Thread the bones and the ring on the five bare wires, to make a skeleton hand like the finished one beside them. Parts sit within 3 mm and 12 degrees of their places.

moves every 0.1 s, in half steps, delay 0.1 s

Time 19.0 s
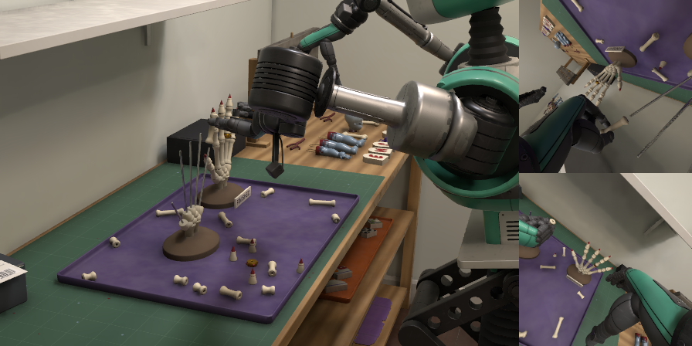C517 R535584685500600500406500535096t515488623i521606624m504606625r487607622l472604602e626578705 L482600641406500534469460414000t515464624i516443625m507455562r490457556l478458551e512554528

L500500498502500500500
L502500496504500500500e500502496
L502504496506500498500e500502498
L500508496e498508494
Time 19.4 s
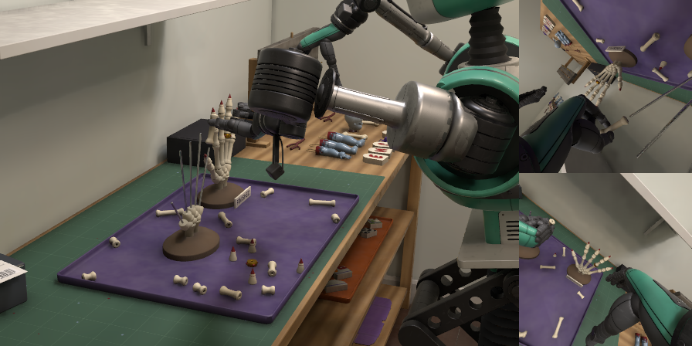C517 R535584685500600500406500535096t515488623i521606624m504606625r487607622l472604602e626578705 L482600640406500534468463413000t515464624i516443625m507455562r490457556l478458551e512555527

L498512494
L498512494
L498508496
L500510496
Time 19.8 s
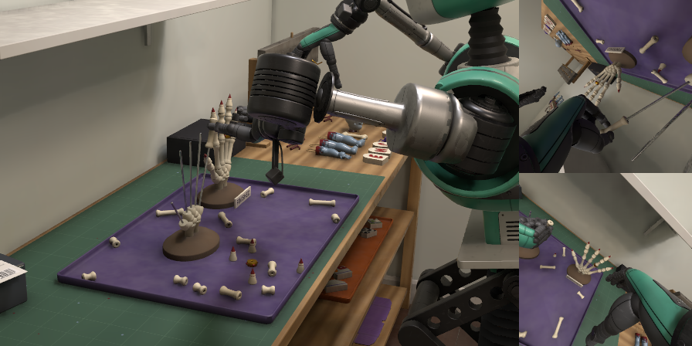C517 R535584685500600500406500535096t515488623i521606624m504606625r487607622l472604602e626578705 L482603639406500534468463413000t515464624i516443625m507455562r490457556l478458551e511557527

L500508496
hold
hold
hold
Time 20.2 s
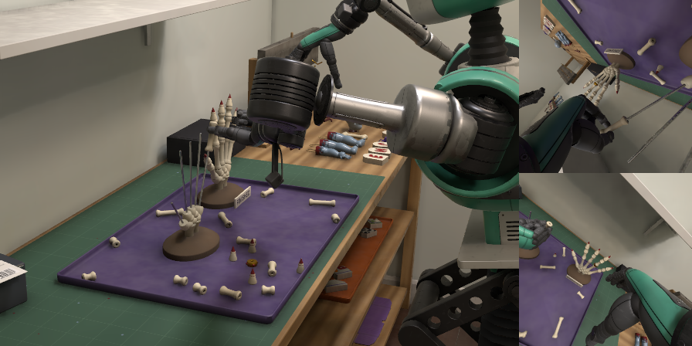C517 R535584685500600500406500535096t515488623i521606624m504606625r487607622l472604602e626578705 L481604639406500534468463413000t515464624i516443625m507455562r490457556l478458551e511558526

L495528486
L491556474
L488570471t501491497i501506498e495544482
L487562475e497538486
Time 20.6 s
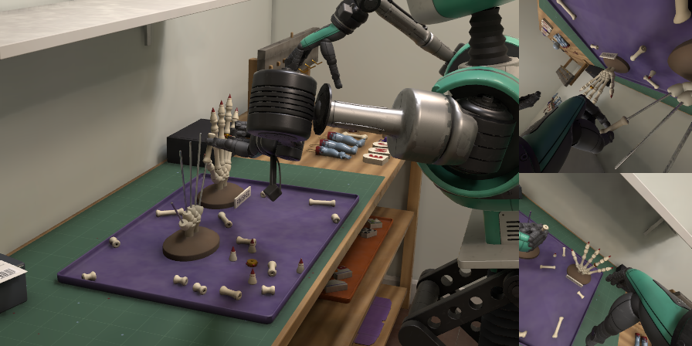C517 R535584685500600500406500535096t515488623i521606624m504606625r487607622l472604602e626578705 L480611636406500534468463413000t515464624i516443625m507455562r490457556l478458551e510562524

L491558476e497538486
L491560474e499540484
L491554478e499536486
L491544482e501528490
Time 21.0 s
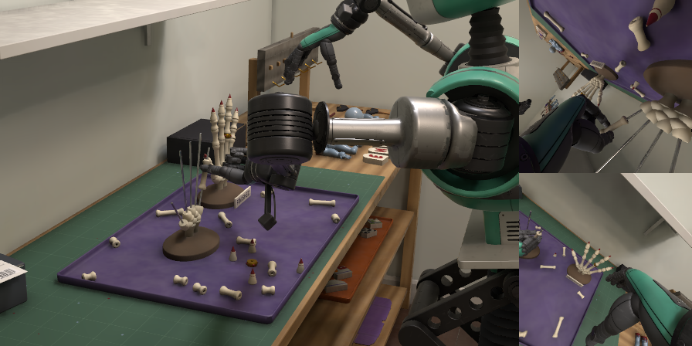C517 R535584685500600500406500535096t515488623i521606624m504606625r487607622l472604602e626578705 L478624631406500534468463413000t515464624i516443625m507455562r490457556l478458551e510570521

L495536486
L496518492
L498510496
hold
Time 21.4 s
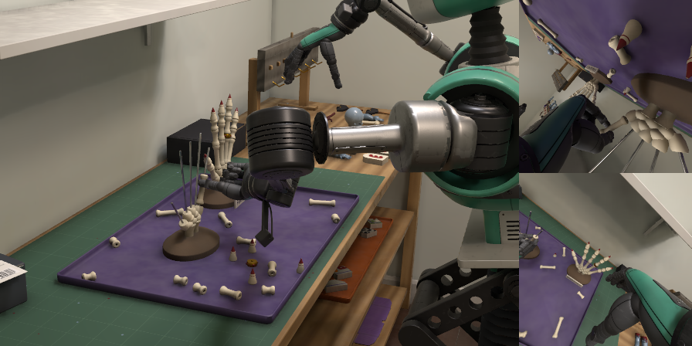C517 R535584685500600500406500535096t515488623i521606624m504606625r487607622l472604602e626578705 L478630628406500534468463413000t515464624i516443625m507455562r490457556l478458551e510575520

hold
Lt500496499i500503499
Lt499500500i500501500
Lt500501500i500499500
Lt500502500i500498500
Li500498500
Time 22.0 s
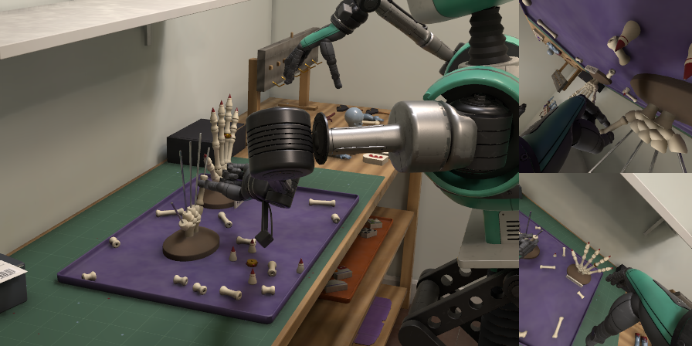C517 R535584685500600500406500535096t515488623i521606624m504606625r487607622l472604602e626578705 L477630628406500534468463413003t515466624i516442625m507455562r490457556l478458551e510575520

Lt500503500i499497500
Lt500504500i499495500m500501504r500502504l500500502
Lt500504500l500501503
Li500497500m500501508r500502507l501503504
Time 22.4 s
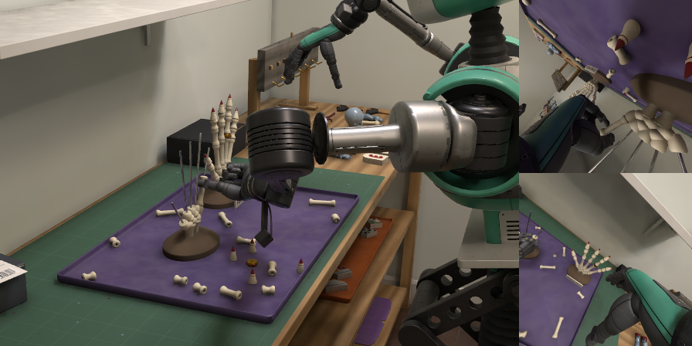C517 R535584685500600500406500535096t515488623i521606624m504606625r487607622l472604602e626578705 L477630628406500534468463413008t515469624i515437625m507456565r490459558l478459553e510575520

Li500498500m500500505r500500504l501502505
L506498498m500500503r500500504l500500503
L514496497502498498500m500500502r500500502l500500503
L518492497508492496500m500500502r500500502
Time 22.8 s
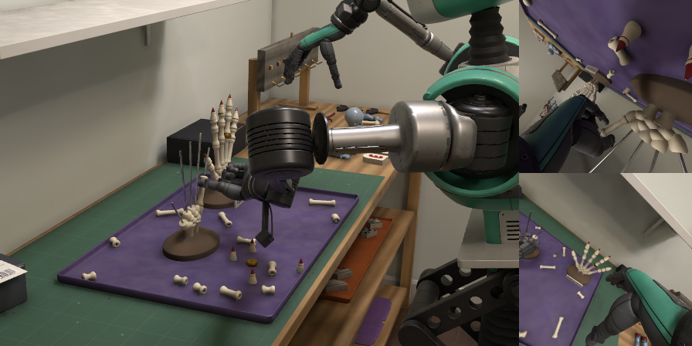C517 R535584685500600500406500535096t515488623i521606624m504606625r487607622l472604602e626578705 L478629628406501534469464412010t515471624i515435626m507456570r490459564l478460557e510575519

L520492499514484491500r500500502
L520494501517478487500m500500502l501500501
L518494505521474485500m499500502r500501501
L516496507525472483500e500528530
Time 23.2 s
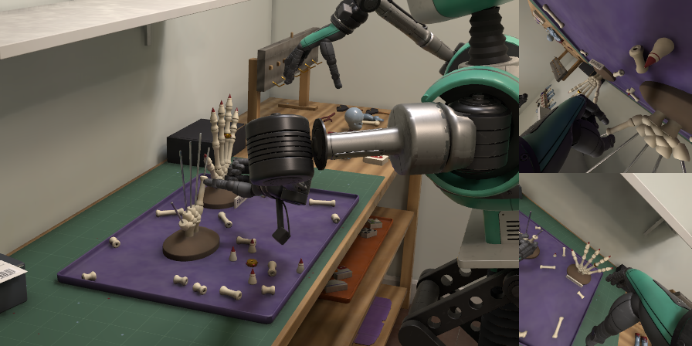C517 R535584685500600500406500535096t515488623i521606624m504606625r487607622l472604602e626578705 L482628628402505520479476405010t515471624i515435626m506456573r490459566l479461559e510579522

L516498509525472483500m500500502
L514500509525472483500m500500501
L513502511523472483500
L509506514523472483500
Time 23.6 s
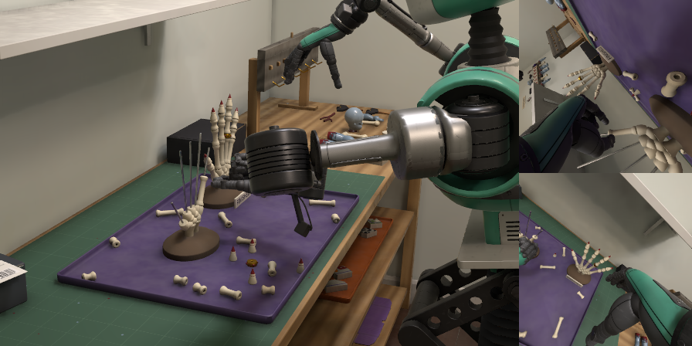C517 R535584685500600500406500535096t515488623i521606624m504606625r487607622l472604602e626578705 L485629629401516502497495400010t515471624i515435626m506457574r490460566l479461559e511586529

L507506516523472481500
L507506516521472479500
L505506516519472475500e510522540
L503508514519472475500e510518538
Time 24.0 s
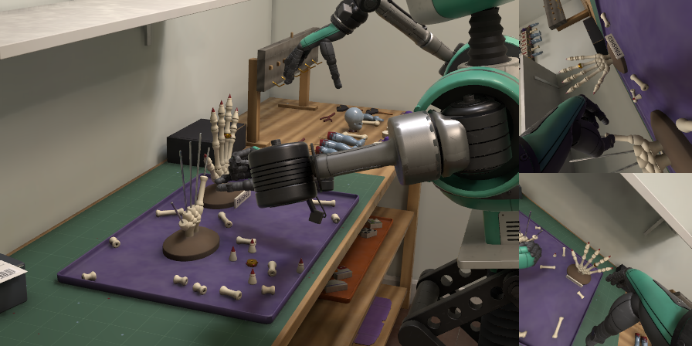C517 R535584685500600500406500535096t515488623i521606624m504606625r487607622l472604602e626578705 L486631632406531486518508402010t515471624i515435626m506457574r490460566l479461559e513592537

L501508512517472475500
L501508512517472475500
L499506512517472477500
L499508510519470479500
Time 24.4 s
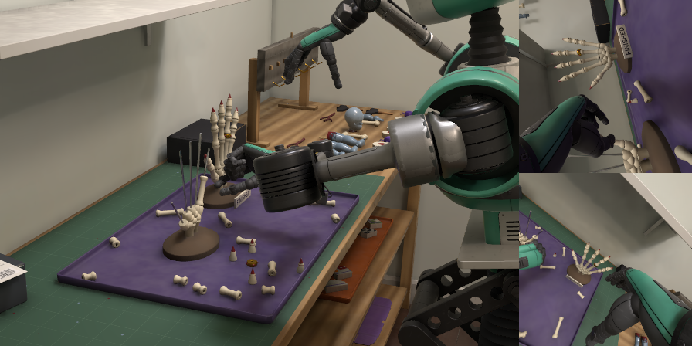C517 R535584685500600500406500535096t515488623i521606624m504606625r487607622l472604602e626578705 L486633633416547474537515408010t515471624i515435626m506457574r490460566l479461559e514595542

L498510508519470481500
L498510508519470483500
L497508510521468485500
L499508512523468487500
